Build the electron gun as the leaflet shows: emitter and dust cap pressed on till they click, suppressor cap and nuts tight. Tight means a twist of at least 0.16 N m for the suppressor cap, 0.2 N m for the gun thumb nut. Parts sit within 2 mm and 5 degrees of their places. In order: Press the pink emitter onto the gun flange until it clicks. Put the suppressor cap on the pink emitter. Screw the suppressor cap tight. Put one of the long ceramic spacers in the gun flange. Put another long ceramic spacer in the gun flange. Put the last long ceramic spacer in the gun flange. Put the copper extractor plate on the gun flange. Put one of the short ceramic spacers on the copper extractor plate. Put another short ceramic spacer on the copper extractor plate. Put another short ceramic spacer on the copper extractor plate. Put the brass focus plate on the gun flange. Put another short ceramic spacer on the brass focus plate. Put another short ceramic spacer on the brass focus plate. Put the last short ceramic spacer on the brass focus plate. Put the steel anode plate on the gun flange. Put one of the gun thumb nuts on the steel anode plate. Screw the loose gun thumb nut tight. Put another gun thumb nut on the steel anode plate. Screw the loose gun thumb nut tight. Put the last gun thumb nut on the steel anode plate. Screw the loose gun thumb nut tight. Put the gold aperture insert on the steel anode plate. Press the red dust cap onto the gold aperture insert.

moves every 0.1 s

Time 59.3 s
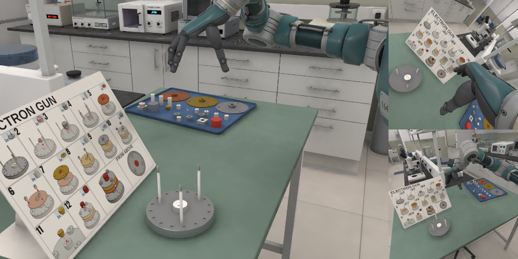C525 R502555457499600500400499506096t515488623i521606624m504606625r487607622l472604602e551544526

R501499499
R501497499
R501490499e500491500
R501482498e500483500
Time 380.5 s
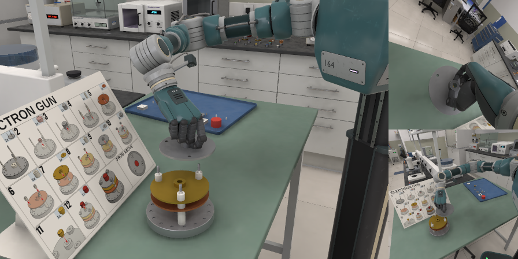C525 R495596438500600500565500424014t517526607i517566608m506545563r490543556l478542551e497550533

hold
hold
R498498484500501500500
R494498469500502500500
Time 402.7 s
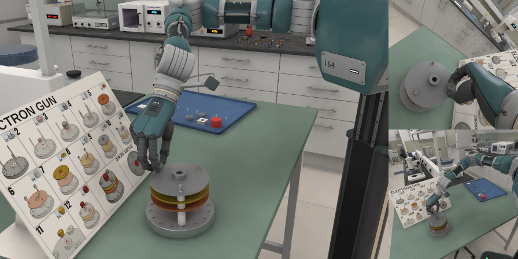C525 R479601428500600500449500414016t515531624i523561626m506563625r490543556l478542551e495533530

R502504500
hold
R502499500
hold
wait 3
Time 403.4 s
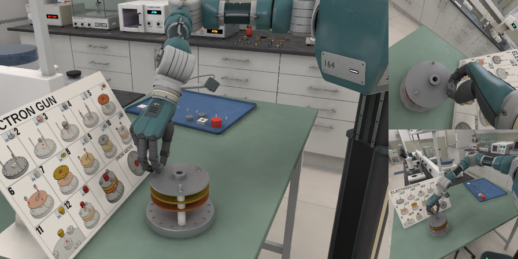C525 R479601428500600500449500414016t515531624i523562626m506563625r490543556l478542551e495534530

hold
R502500500500520499500
R502501500500541499500
R502501499501550500500
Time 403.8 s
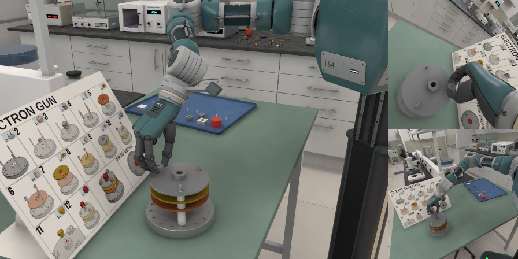C525 R479601428500600500420500439016t514532624i523562626m506564625r490543556l478542551e494535527

R502501500501554500500
R502501500501556500500
R502501500501556500500e500510452
R502501500501556499500
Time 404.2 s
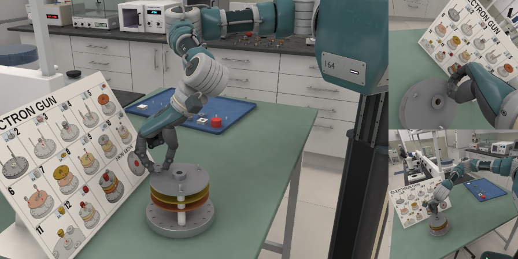C525 R478601427500600499402500518016t514532624i523562626m506564625r490543556l478542551e493540508

R503502501501555499500e506501450
R503502501502539499500e505490466
R503501501502517500500
hold
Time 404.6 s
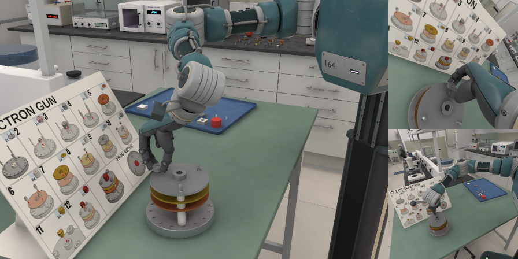C525 R478601427499600500420500559016t515532624i523562626m506563625r490543556l478542551e495539494

Rt500515495i499491497
R502499500500500500500
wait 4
R502499500
hold
hold
hold
R502501500500499500500t500510497i499495498m500495498
R503502501500498499500t500502500i500499500m500499500e500496499
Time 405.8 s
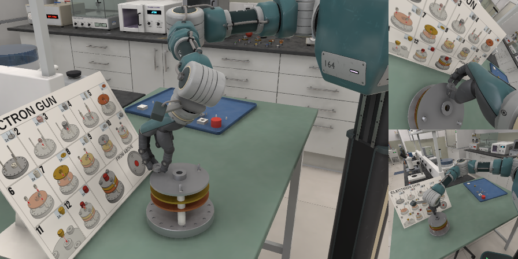C525 R478601427499600500419500559017t515531624i524562626m506563625r490543556l478542551e495539494

R503501501500498499500t500499500i500501500m500501500e499491500
R503501500500497500500t500498500i500501500m500502500e500493499
R503501500500496500500t499498500i500502500m500502500e499495501
R502500500500495500500t499497500i499502500m500503500
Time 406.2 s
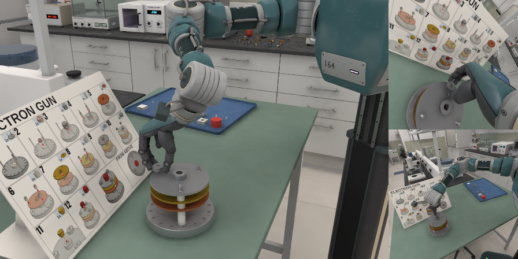C525 R479602428500600500416500555022t515529625i525565626m506566625r490543556l478542551e495535494

R502500500500490500500t500495500i499506500m500505500r500498502l500499502
R501498499500482500500t500496500i499506499m500503500r500499504l501498503
R501499499500467500500r500498507l501498506
R501499500499454500500i500501500l500500504
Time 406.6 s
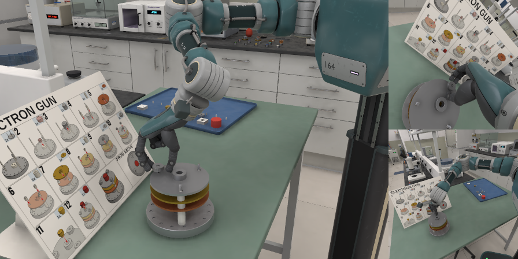C525 R479601427500600500402500520031t515525625i524571625m506569625r490541561l479540555e494534501

R501499501499448501500i500499500r500500504l500500503
R501499500499447501500r500500502l500500502
R501498499499447501500r500500502e502495544
R501498499499448501500
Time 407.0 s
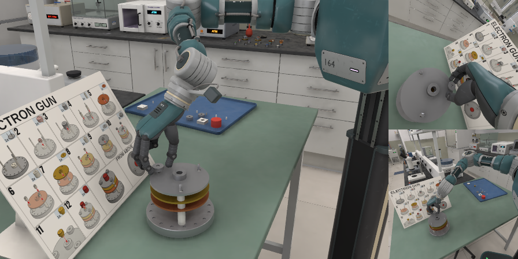C525 R479601428500600501417500444030t515524625i524570625m506569625r490541564l478540558e494532520

R502499499499454501500r500500502l500500501
R501501500499460500500r500499501
R500499499499463500500r500499501
R500498499499466500500l501499501
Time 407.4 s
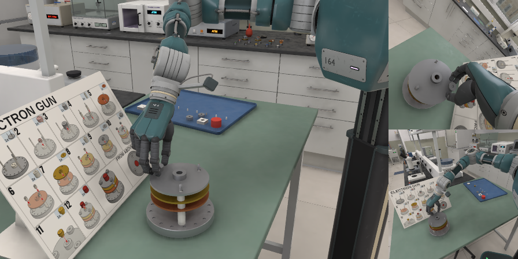C525 R479602428500600501464501407030t515524625i524570625m506569625r490540566l478540559e495529529

R500498499499469500500
R500499500499469500500
R500500500500467501500e498518496
R501500500500465501500
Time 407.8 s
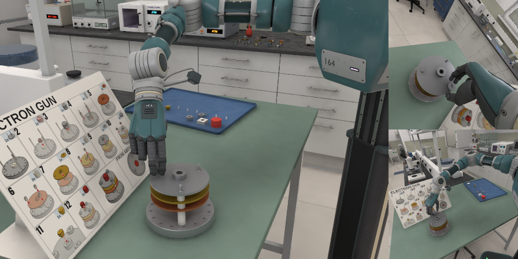C525 R478602428500600501512501401030t515524625i524570625m506569625r490540566l479539560e495533528

R502499499499463500500e498520485
R502500499500458500500
R502500499500451501500
R502500499500448500500e499511452
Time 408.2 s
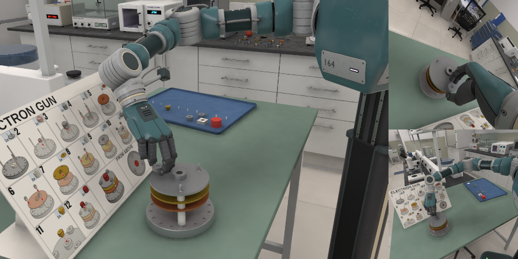C525 R479601428500600499571500430030t515524625i524570625m506569625r490540566l479539560e494541517

R502501499500447500500
R502500500500446501500
R502500500501448501500e510498443
R502500500501465501500
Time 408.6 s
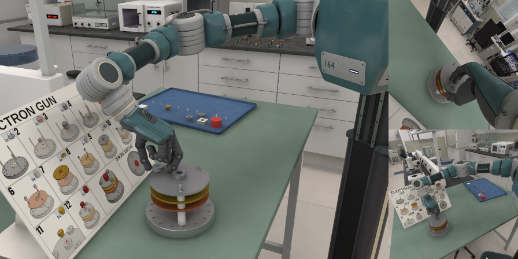C525 R479601427501600499600499498030t515524625i524570625m506569625r490540566l479539560e495542494

R502499500501486501500
hold
hold
hold
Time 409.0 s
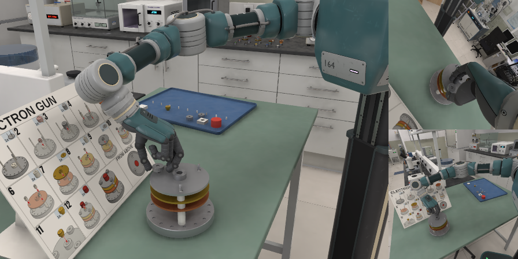C525 R479601428500600499600500504030t515524625i524570625m506569625r490540566l479539560e496542491

hold
hold
R501500499
hold
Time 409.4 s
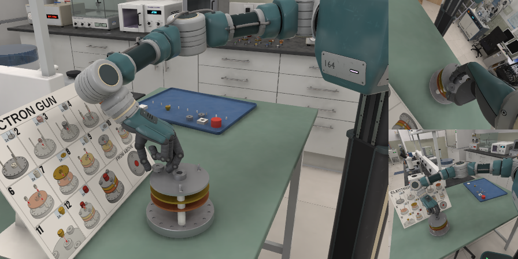C525 R479601428500600500600500504030t515524625i524570625m506569625r490540566l479539560e496542490

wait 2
Rt500505500i500496500m500495500
R502500500500501500500t500506500i500495500
R502500500500502500500i500495500m500495500
R502499500500503500500t500500499i500495500m500494500
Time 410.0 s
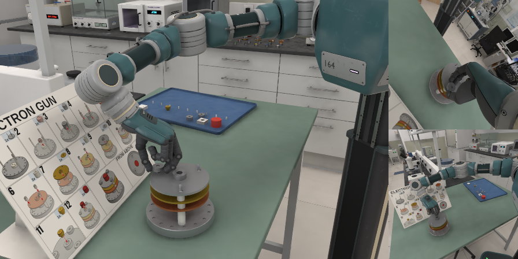C525 R478602428500600500600500503022t515528625i524565625m506564626r490540566l479539560e496542491

R502499500500504500500i500495500m500495500
R502499500500505500500i500495500m500494500
R502499500501510500500i500495500m500500499
R501500500500518500500t500503500i500499500m500498499
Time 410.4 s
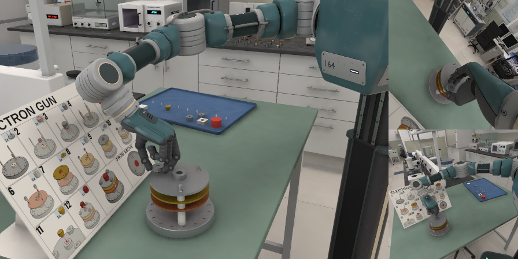C525 R479601427500600500600500493020t515526624i524561626m506560626r490540566l479539560e495542493

R501500500500533500500t501511498i499497498m500495497r500501498l500501498e494499533
R501499500500546500500t502513497i499496498m500494498r500500497l500500497
R501498500500552500500t503514497i499494498m500494498l501500497
R501498500500553500500t503514497i499492498m500493497r500500497l501500497e500494551
